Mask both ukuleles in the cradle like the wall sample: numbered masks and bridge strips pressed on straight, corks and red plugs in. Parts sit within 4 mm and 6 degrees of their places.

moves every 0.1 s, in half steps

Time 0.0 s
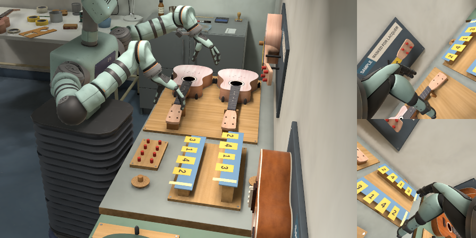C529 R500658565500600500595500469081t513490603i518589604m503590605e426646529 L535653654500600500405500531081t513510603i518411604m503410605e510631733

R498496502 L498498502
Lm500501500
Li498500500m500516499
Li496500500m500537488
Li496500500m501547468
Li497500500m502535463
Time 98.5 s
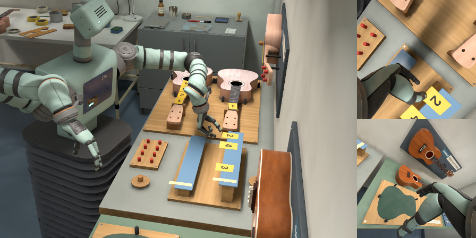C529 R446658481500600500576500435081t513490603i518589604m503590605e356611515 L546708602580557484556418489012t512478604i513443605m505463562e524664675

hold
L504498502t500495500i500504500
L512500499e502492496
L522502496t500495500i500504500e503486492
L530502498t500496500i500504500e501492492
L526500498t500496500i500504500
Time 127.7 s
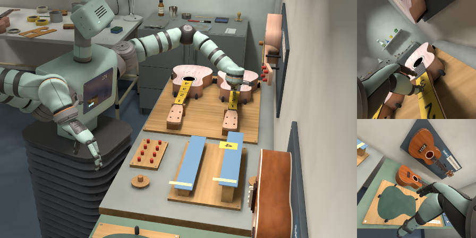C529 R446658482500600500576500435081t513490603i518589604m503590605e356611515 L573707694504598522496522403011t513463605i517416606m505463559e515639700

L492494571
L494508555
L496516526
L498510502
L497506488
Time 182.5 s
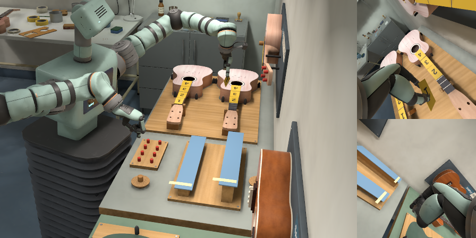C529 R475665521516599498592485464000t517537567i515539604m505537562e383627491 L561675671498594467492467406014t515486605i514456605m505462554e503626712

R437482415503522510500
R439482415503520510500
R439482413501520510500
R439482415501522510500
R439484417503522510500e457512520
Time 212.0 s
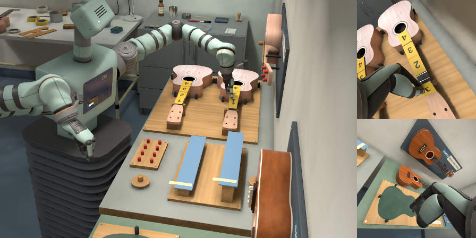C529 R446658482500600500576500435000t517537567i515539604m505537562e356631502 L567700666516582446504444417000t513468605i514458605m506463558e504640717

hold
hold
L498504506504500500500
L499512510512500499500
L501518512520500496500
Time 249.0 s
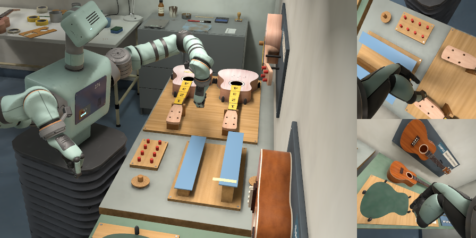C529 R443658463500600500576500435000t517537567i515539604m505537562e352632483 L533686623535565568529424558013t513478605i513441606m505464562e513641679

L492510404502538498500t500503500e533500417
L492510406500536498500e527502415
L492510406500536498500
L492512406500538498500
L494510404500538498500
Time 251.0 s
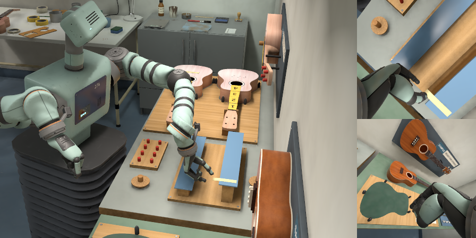C529 R443658463500600500576500435000t517537567i515539604m505537562e352632483 L533709530581557486556418489015t513480604i512441606m505464562e508654603

hold
hold
hold
L500498502
hold
L500498504t500496500i500506500
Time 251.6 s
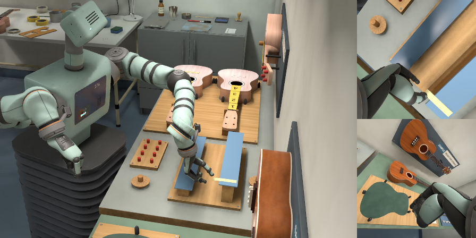C529 R442658462500600500576500435000t517537567i515539604m505537562e352632483 L533709530581557485556418489015t513480604i512441606m505464562e508655603

L506498503t500495500i500507500
L516500501t500495500i501507499
L526500498t500496500i501507499
L528500498t500496500i501506500
L522498500t500496500
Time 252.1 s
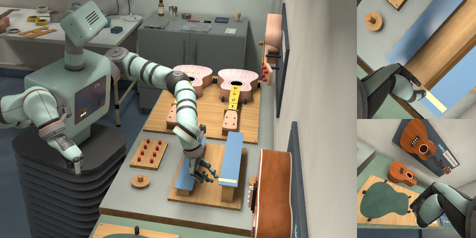C529 R442658463500600500576500435000t517537567i515539604m505537562e352632483 L537710530581557485556418489005t513474604i513450605m505463562e507655602

L512496501t500496500i501505500
L504496502t500496500i501506499
Lt499496500
Lt500496500
Lt500498500
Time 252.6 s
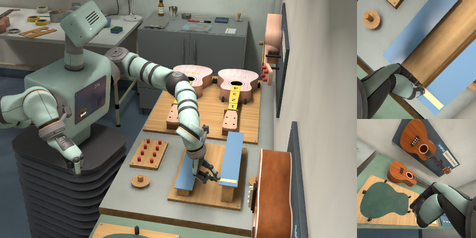C529 R442658463500600500576500435000t517537567i515539604m505537562e352632483 L540710529581557485556418489000t513469605i514457605m505463562e506656601

Lt500497499m500500499
L500494504i500502499m500500498
L502484504t500496498i500503499m500500497
L504470502t500497499
L508454501m500500498
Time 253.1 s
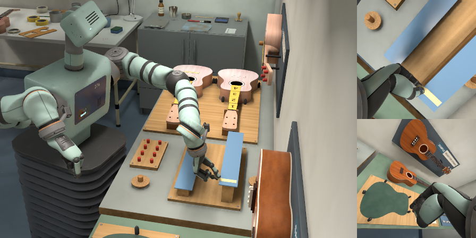C529 R442658462500600500576500435000t517537567i515539604m505537562e352632483 L540707529581557485556418489000t513468604i514457605m505463560e507654601

L508440503
L506434505500498500500
L505436516500490500500
L499442534500480500500
L493452543500476500500
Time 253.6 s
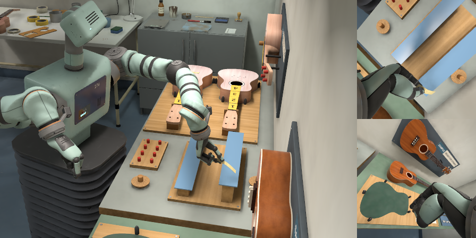C529 R442658462500600500576500435000t517537567i515539604m505537562e352632483 L542691532582557491557418493000t513468604i514457605m505463559e507644603

L495466537500482500500
L496480524500488500500
hold
L498496504
hold
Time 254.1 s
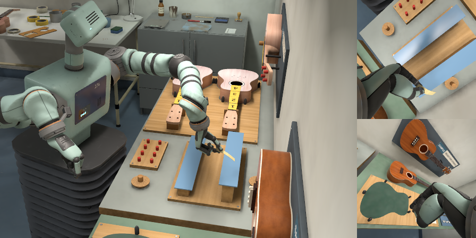C529 R442658463500600500576500435000t517537567i515539604m505537562e352632483 L541687538582557499557418499000t513468604i514457605m505463559e509640607

hold
hold
hold
L498496506e502510500
hold
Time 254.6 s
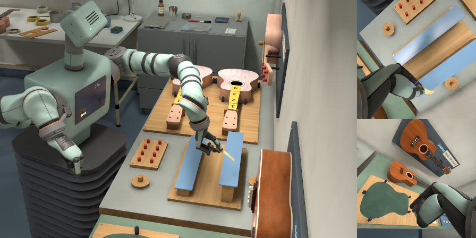C529 R442658463500600500576500435000t517537567i515539604m505537562e352632483 L541687538582557499557418499000t513468604i514457605m505463559e509641607

L500498504
hold
hold
hold
B498504497
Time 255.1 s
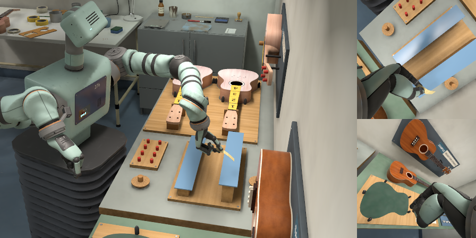C529 R442658463500600500576500435000t517537567i515539604m505537562e352632483 L541687538582557499557418499000t513468604i514457605m505463559e509641607

B494513491
B489526482
B485537475
B481546469
B478553464
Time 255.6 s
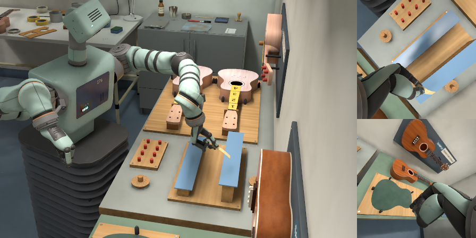C529 R433658477501600500571500430000t517537567i515539604m505537562e344632504 L538687545582557493557418494000t513468604i514457605m505463559e511641617

B477557461
B477557461
B478554463
B480548467
B483540473
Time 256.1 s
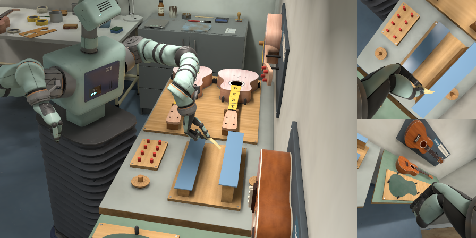C529 R419658507501600500560500420000t517537567i515539604m505537562e335632545 L532686559580557481555418487000t513468604i514457605m505463559e515642632

B486531479
B491519487
hold
hold
hold
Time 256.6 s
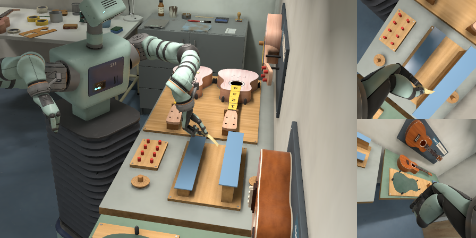C529 R415658516500600500557500418000t517537567i515539604m505537562e333632558 L530687563579557478555418484000t513468604i514457605m505463559e516642638

hold
hold
hold
hold
hold
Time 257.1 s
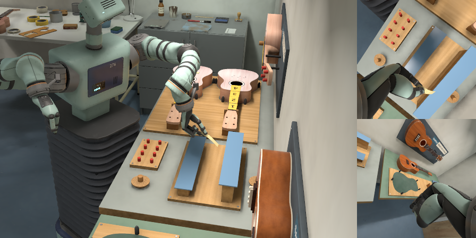C529 R415658516500600500557500418000t517537567i515539604m505537562e333632558 L530686563579557478555418484000t513468604i514457605m505463559e517641638

hold
hold
L503496516500494500500
L509496531498486500500
L515496555498474502500
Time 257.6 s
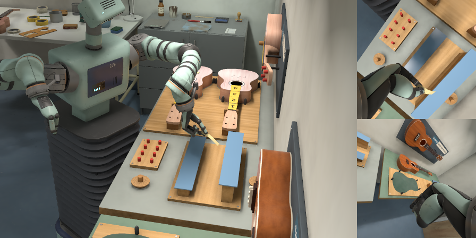C529 R415658515501600500557500418000t517537567i515539604m505537562e333632558 L531687566580557482555418487000t513468604i514457605m505463559e518641640

L520498575496464504500
L525498588496456504500
L528498598496450504500
L528496600496446504500
L530496602498446504500
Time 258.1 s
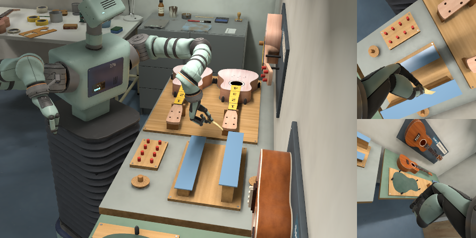C529 R415658515501600500557500418000t517537567i515539604m505537562e332632558 L538687590579559513558420514000t513468604i514457605m505463559e530640656

L530496602498448504500
L530498602498448504500
L532498602498446504500
L532496602496446504500
L533496604496448502500
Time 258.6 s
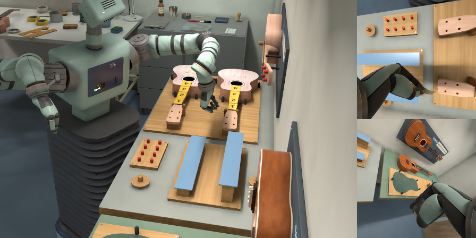C529 R415658515501600500557500418000t517537567i515539604m505537562e332632558 L545687615565562544548422540000t513468604i514457605m505463559e538641678

L533498604498448504500
L532498602498448504500
L532496602496448504500
L532496602496448502500
L533498604498448500500
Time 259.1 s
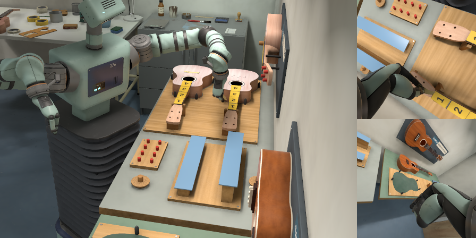C529 R415658515501600500557500418000t517537567i515539604m505537562e332632558 L554687646532567568522426563000t513468604i514457605m505463559e539641702

L533498604498448500500
L532498602498450498500
L533498604498450496500
L531498604498450496500
L531498604498448496500
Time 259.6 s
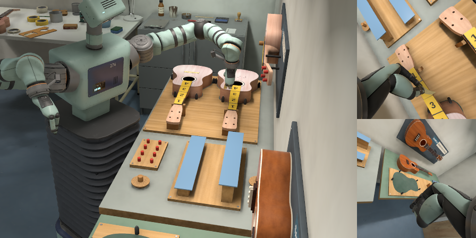C529 R415658515501600500557500418000t517537567i515539604m505537562e333632558 L562687674498569573488427568000t513468604i514457605m505463559e532640725

L531498604498448494500
L533498604498450494500
L533498604498450496500
L531498604498450496500
L531498604498450496500
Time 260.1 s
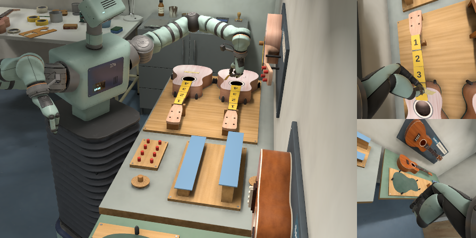C529 R415658515500600500557500418000t517537567i515539604m505537562e333632558 L571687703466571562455430556000t513468604i514457605m505463559e523636738

L531498606498450494500
L529498606498450494500
L529496606498450494500
L529498606498450496500
L527502604500450496500
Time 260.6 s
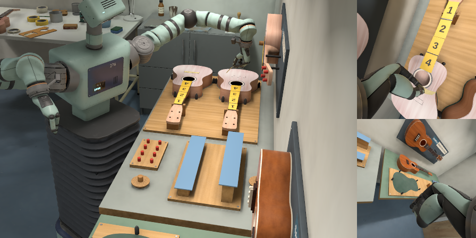C529 R415658516501600500557500418000t517537567i515539604m505537562e333632558 L579687731444574537431434529000t513468604i514457605m505463559e518634743

L526508600500452496500
L521518591500456496500
L514526575502462496500
L508522553504472496500
L505514532502484498500
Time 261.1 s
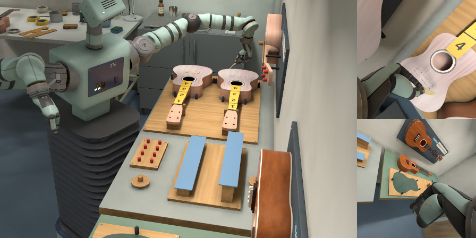C529 R415658516500600500557500418000t517537567i515539604m505537562e333632558 L584692751437576514423436502000t513468604i514457605m505463559e521639741

L503506514502492498500
hold
hold
L496496498500502500500
hold
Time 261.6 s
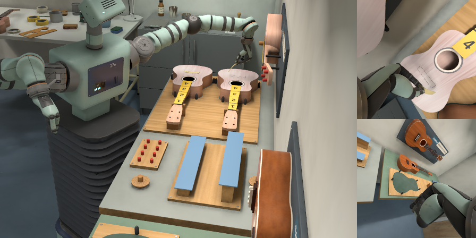C529 R415658516500600500557500418000t517537567i515539604m505537562e333632558 L584694754437577512423437497000t513468604i514457605m505463559e522641740

L498498500
L498504498
L498512496
L503518494
L513520493
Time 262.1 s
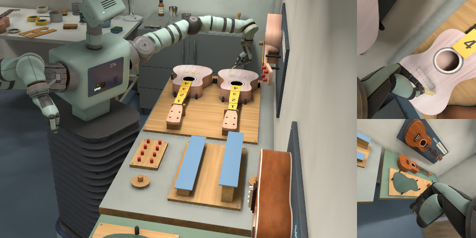C529 R415658516500600500557500418000t517537567i515539604m505537562e333632558 L585697753437577512423437497000t513468604i514457605m505463559e523642740

L521520492500500496500
L522520494499500492500
L516518499499500490500
L508512499497500490500
L502504500
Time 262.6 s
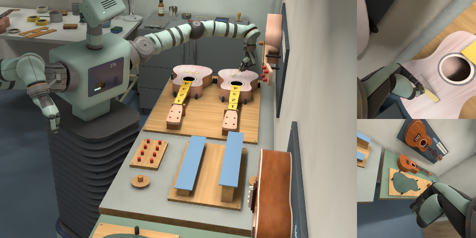C529 R415658516500600500557500418000t517537567i515539604m505537562e333632558 L590703752441580511419441498000t513468604i514457605m505463559e525646738

hold
hold
hold
hold
hold
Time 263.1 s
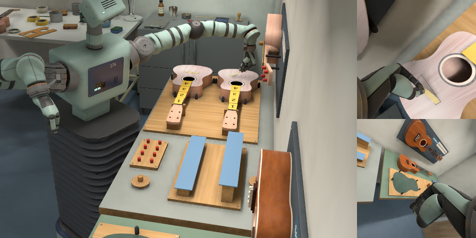C529 R415658516500600500557500418000t517537567i515539604m505537562e333632558 L591703752442581511419442498000t513468604i514457605m505463559e525646738

L494496498
hold
hold
hold
L502502500500502494500
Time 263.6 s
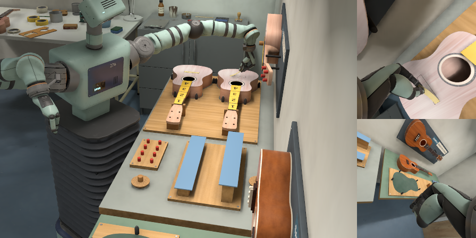C529 R415658516500600500557500418000t517537567i515539604m505537562e333632558 L590703752443581511418442499000t513468604i514457605m505463559e525646738

L506508500499504486500
L504512502496502478500
L500514502494500470500
L498510500493500464500
L496506498493500462500
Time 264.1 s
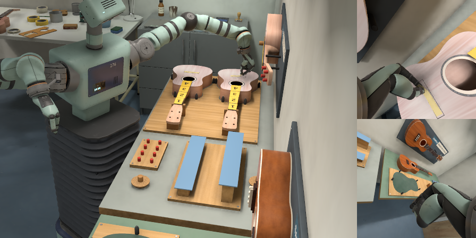C529 R415658516500600500557500418000t517537567i515539604m505537562e333632558 L592708752465593508407464502000t513468604i514457605m505463559e517638745

L494504500493500462500
L494502500491500463500
L494500500491500463500
L494498502493500464500
L494500502493500464500
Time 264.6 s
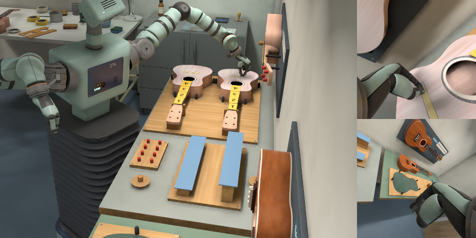C529 R415658515500600500557500418000t517537567i515539604m505537562e333632558 L592709751498600501400498503000t512468604i514457605m505463559e509626747

L494502502493500464500
L494504502496500472500
L496508502498500480500
hold
hold
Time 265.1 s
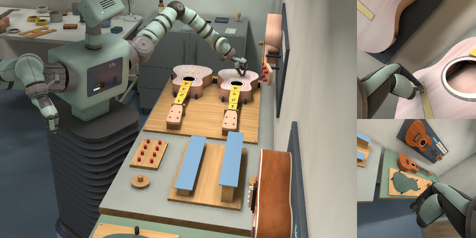C529 R414658515501600500557500418000t517537567i515539604m505537562e333632558 L591709751517598498402517502000t512466604i514454606m505463559e503627752

hold
hold
Li500499500
hold
Li500497501
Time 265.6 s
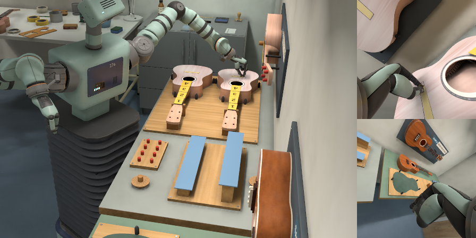C529 R415658515501600500557500418000t517537567i515539604m505537562e333632558 L591710752517599498401517502000t513465603i514453606m505463559e503627752

hold
Lt500501500
Li499497500
hold
hold
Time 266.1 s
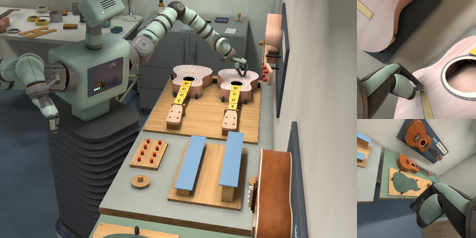C529 R415658515501600500557500418000t517537567i515539604m505537562e333632558 L591710752517599498402517502000t513465603i513451606m505463559e503627752

Li500497501
hold
Li500497500
Li499497500
Li497480500
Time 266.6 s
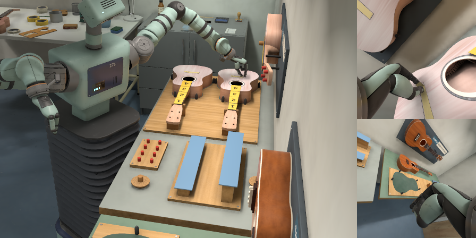C529 R415658515500600500557500418000t517537567i515539604m505537562e333632558 L591710752517599498402517502000t513465603i513449607m505463559e503627752

hold
L502500502t500501501i497480500
L500502500i498483498
Li499489498
L500502500i499493498
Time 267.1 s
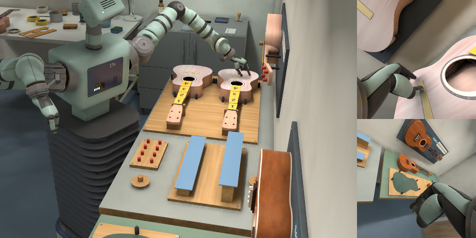C529 R415658515501600500557500418000t517537567i515539604m505537562e333632558 L591710752517598498402517502009t513464603i510421606m505463559e503627752

hold
hold
Li500497499
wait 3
L506494500i499497499
L512486499
L520486496t500501500i500496499
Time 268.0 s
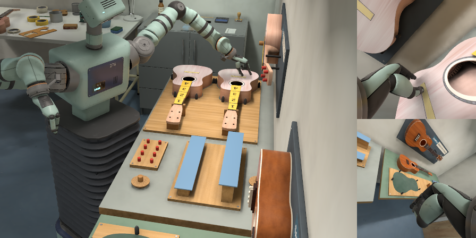C529 R415658516500600500557500418000t517537567i515539604m505537562e333632558 L593709752517599498401517503010t513465604i509421606m505463558e503626751

L522492494i504495499
L516502495i506495499
L504510498i506495499
L496506500i504495499
L492502503
